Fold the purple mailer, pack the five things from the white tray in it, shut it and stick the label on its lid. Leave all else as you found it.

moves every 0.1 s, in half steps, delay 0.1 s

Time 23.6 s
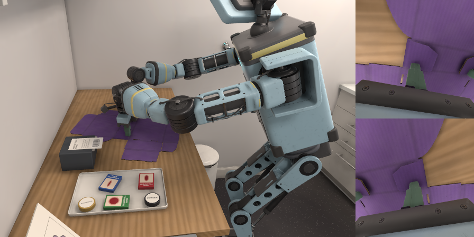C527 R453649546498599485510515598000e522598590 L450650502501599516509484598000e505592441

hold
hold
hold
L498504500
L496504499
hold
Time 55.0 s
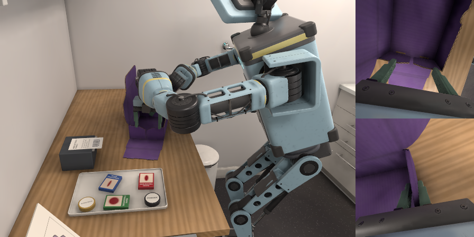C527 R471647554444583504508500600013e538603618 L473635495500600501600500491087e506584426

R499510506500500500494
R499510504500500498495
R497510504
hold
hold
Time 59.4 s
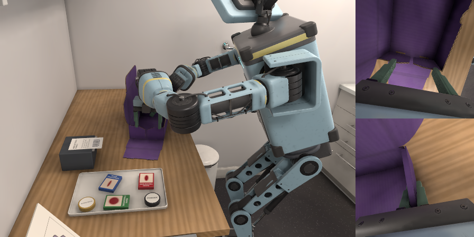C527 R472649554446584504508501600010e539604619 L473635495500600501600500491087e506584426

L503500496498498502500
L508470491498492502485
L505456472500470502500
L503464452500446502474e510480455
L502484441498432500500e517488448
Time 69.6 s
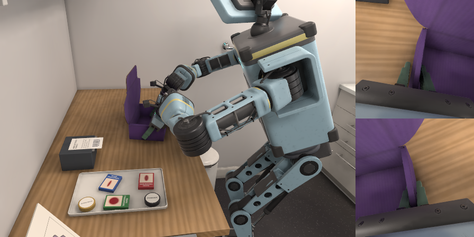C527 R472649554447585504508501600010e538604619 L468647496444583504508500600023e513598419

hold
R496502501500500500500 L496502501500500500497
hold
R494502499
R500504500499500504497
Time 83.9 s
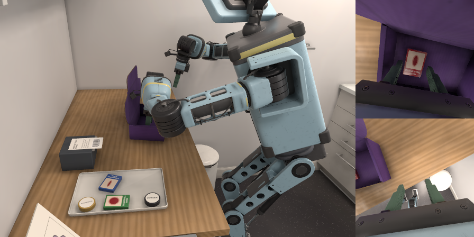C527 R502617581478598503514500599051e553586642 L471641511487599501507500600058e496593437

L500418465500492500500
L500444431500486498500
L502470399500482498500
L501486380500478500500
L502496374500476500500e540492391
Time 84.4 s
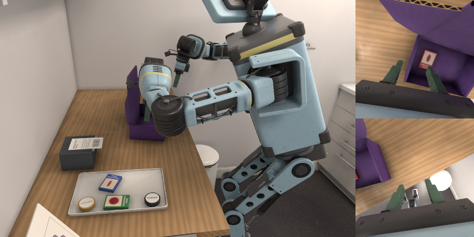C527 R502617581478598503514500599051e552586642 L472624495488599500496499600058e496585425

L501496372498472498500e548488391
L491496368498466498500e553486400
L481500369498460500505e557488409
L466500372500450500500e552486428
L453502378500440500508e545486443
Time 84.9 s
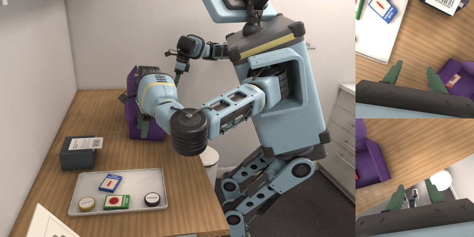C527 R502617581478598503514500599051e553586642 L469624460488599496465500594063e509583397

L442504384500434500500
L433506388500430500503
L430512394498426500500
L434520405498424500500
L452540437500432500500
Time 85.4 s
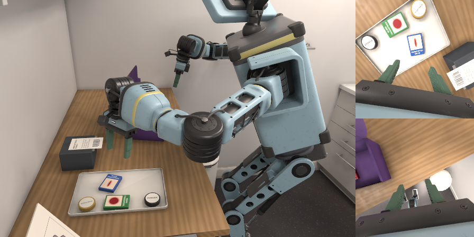C527 R502617581478598503514500599051e553586642 L455625432493599491419500559070e516581388

L475556467500444500500
L492540490498468502500e497510508
L498514500498490502500e498498502
hold
hold
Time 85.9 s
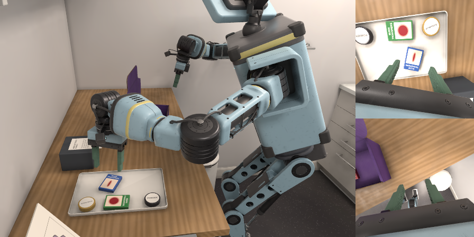C527 R502617581478598503514500599051e553586642 L448634422497599488402500522070e515583390

L500526498
L503554496500500500500
L506564499
L506558499
L502546498
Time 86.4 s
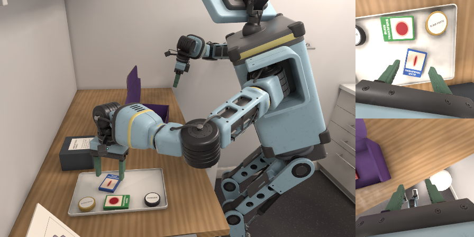C527 R502617581478598503514500599051e552586642 L449644422497599488402500522070e516586390

L500532498
L500516500
hold
hold
L500500500500500500471
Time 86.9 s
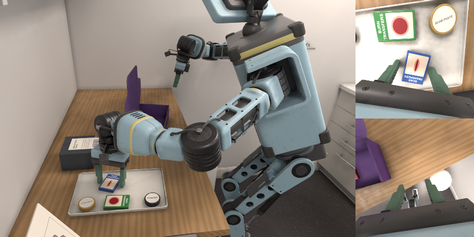C527 R502617581478598503514500599051e552586642 L449650422497599488402500522070e517589391

hold
hold
hold
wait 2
L500466500500504500500
L500430500500508500500
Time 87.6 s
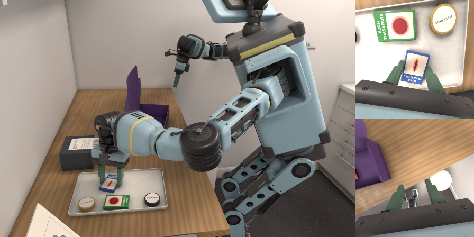C527 R502617581478598503514500599051e552586642 L449650422497599488402500522051e517589391

L503406505500516500500e498460487
L511404516500524500500
L527418539500538500500
L543442567500554498500
L559468592500568498500
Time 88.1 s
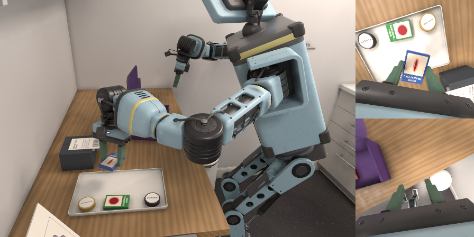C527 R502617581478598503514500599051e552586642 L451630424495599489407499536051e517581388

L566486607500576500500
L566496620500576500500e477506526
L559498626500572498500e462506544
L547500636500564498500e447510568
L532502638500554498500
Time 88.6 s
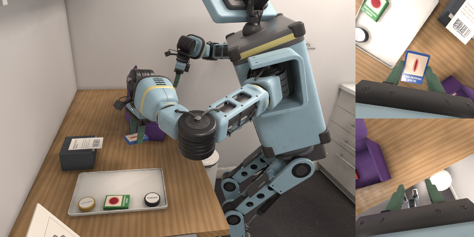C527 R502617581478598503514500599051e552586642 L468623455489599494454500589051e512582393

L518502639500544500500
L506506639502536500500
L500506638502532500500
L497508631500528500500e462500611
L498524611500524502500e477502595
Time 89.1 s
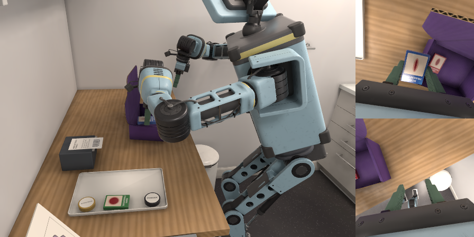C527 R502617581478598503514500599051e552586642 L472625489488599499490500599051e497586420

L499544587502520502500e491516574
L499570551e503532539
L499588518502504500500e510542512
L498582502e513538498
L498560498500500500514
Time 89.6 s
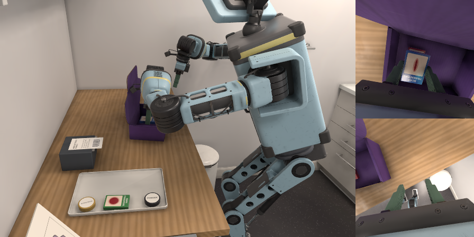C527 R502617581478598503514500599051e553586642 L472639512488599501507500600051e495591437

L500534498500498500507
hold
hold
hold
hold
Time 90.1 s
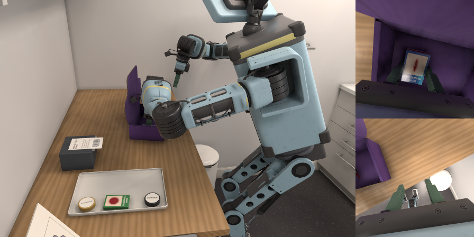C527 R502617581478598503514500599051e553586642 L472647512488599501507500600051e496595437

hold
hold
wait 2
L498464500
L498426498
L500404490500502500500
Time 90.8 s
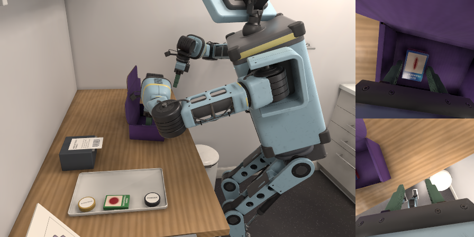C527 R502617581478598503514500599051e553586642 L471642512488599501507500600058e496594437

L501408472500506500500
L502434431500514500500e501462435
L501466391500520500500
L501486368500524498500
L502492362498528498503
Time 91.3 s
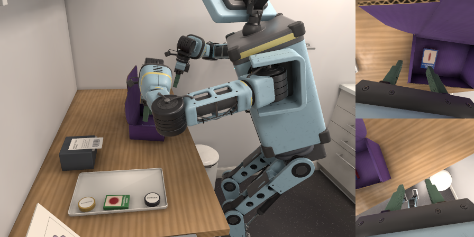C527 R502617581478598503514500599051e553586642 L472625494487599503519500598058e496584423

L499496358498532500500
L496498351500536500505e577476376
L488498350500542500500e586472385
L482500349498548500508e586472404
L476502351498554500500
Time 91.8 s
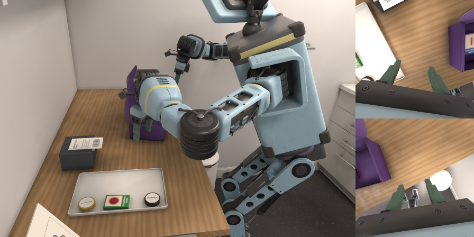C527 R502617581478598503514500599051e553586642 L471623459489599506547500589066e515580389

L469504356500558500509
L466506362500560500500
L465508366498560500508
L467510368498562502500
L468516374500564502500
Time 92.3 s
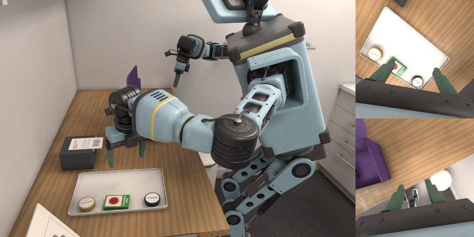C527 R502617581478598503514500599051e552586642 L463625417495599511588499548091e532575375

L477538411500562502500
L488558451498556502500e493508505
L495544483498536500500
L496514497498512500503
hold
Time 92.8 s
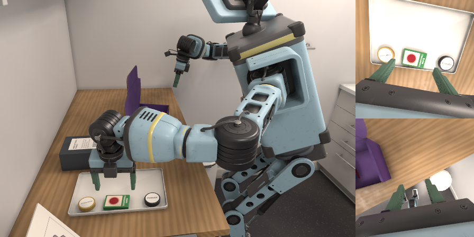C527 R502617581478598503514500599051e552586642 L458634400500599513600499505091e533576374

L500500500500500502500
L500500500
hold
hold
hold
L500526502
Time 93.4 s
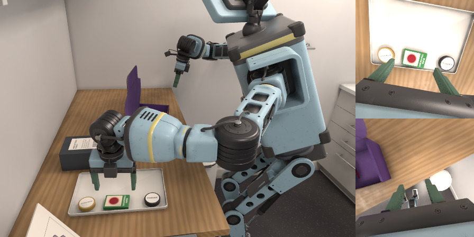C527 R502617581478598503514500599051e552586642 L458634400499599512600500505094e533576374

L499552506500502500500
L499564506
L499558504500502500500
L500546502
L500532502
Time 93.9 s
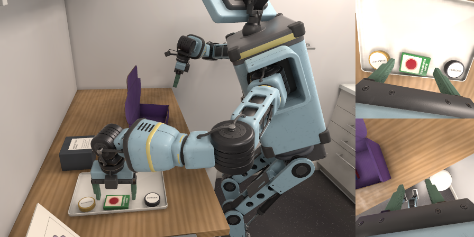C527 R502617581478598503514500599051e552586642 L458646401500599512600500504094e532580376

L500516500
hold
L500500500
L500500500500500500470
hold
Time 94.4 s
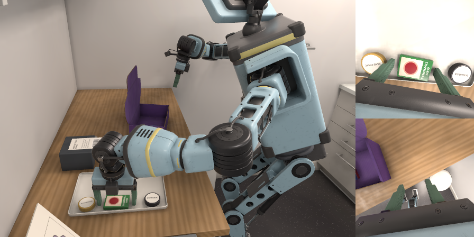C527 R502617581478598503514500599051e552586642 L458650401500599512600500504094e532581376

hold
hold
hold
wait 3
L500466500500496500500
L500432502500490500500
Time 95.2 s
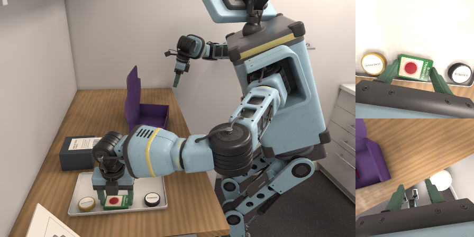C527 R502617581478598503514500599051e552586642 L458650401500599512600500504073e532581376

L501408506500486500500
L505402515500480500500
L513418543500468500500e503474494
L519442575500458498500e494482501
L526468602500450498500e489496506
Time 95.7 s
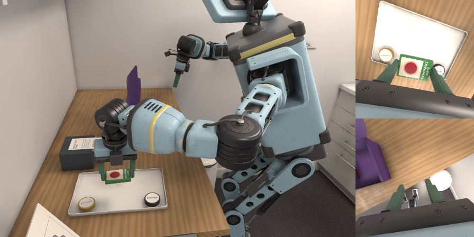C527 R502617581478598503514500599051e552586642 L460627408496599512597501526073e534575374

L531488619500444498500e479506513
L534496628500440498500e468510521
L533496632502438500500
L531496636502440500500
L528498641502442498500
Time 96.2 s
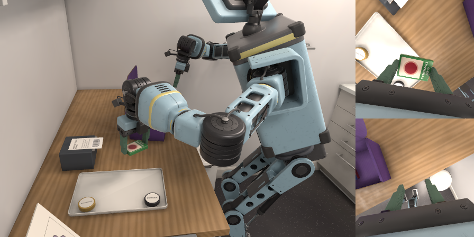C527 R502617581478598503514500599051e552586642 L467624437491599508574501567073e526576379

L521498642500446498500
L515500643500452500500e415518599
L507504641500460500500e421514610
L504504639502464500500e430514618
L500506634502468500500
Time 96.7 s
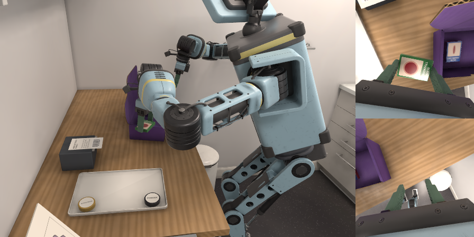C527 R502617581478598503514500599051e552586642 L472624475489599504536501593073e505582403

L499508632500470500500
L497514619500474500500
L498532601502478500500
L499560563502486500500
L499580528502494500500e508534524
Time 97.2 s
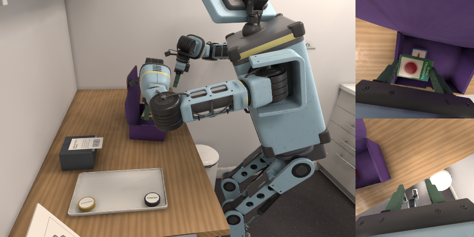C527 R502617581478598503514500599051e552586642 L472628509488599501510500599073e494586434

L499576506e510530502
L500556500502500502514
L500532498500500502508
L500510498500500500500
hold
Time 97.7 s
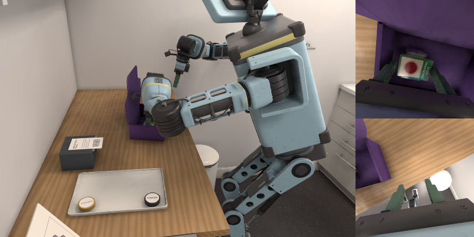C527 R502617581478598503514500599051e552586642 L472644512488599501507500600081e496593438

hold
hold
L500458500
L499418496
L498408477500504500500
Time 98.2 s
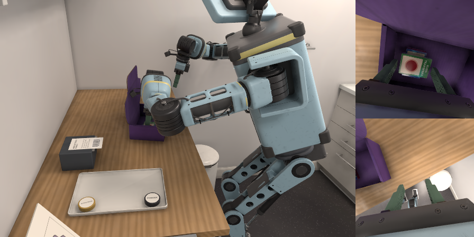C527 R502617581478598503514500599051e553586642 L472641512488599501507500600081e495592437

L501426449498510500500
L501454415500516500500e509472418
L502480387500520500500e526482387
L503494370500522500500e540488379
L501496368500526498500
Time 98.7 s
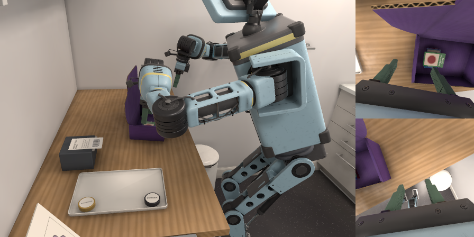C527 R502617581478598503514500599051e553586642 L472625495487599502518500598081e497584421

L495498367498528498500
L486496365498530500497
L475498366500534500500
L463498367500540500500
L448502373498544500496e553476444
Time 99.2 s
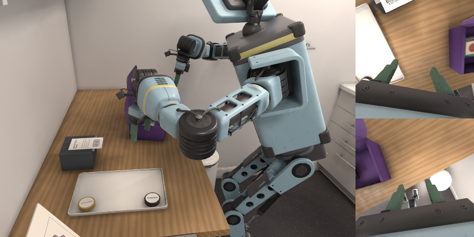C527 R502617581478598503514500599051e552586642 L469623459489599506544500590078e514580391

L438504379498546500493
L433502384500546500500
L433504388500546502496
L432504390498546502500
L432504390498546502497
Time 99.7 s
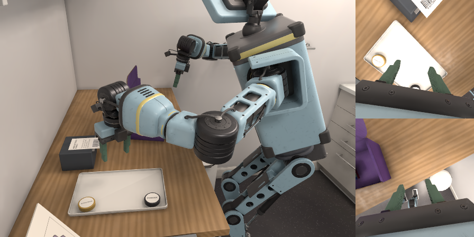C527 R502617581478598503514500599051e552586642 L452624423493599510580499561067e523577381

L435508397500548502500
L440514406500548502500
L455534431498548502500e466500532
L475554461498548502500
L488544486498534502500
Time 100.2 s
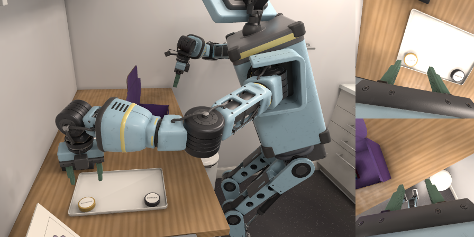C527 R502617581478598503514500599051e552586642 L438628400497599513597499525064e516577387

L496520497
hold
hold
hold
hold
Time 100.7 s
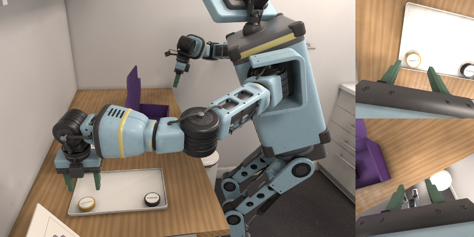C527 R502617581478598503514500599051e553586642 L437634398499599512599500510064e514578390

L500524502500484500500
L500548500500470500500
L500558500500474500500
L498552500500486500500
L500538502
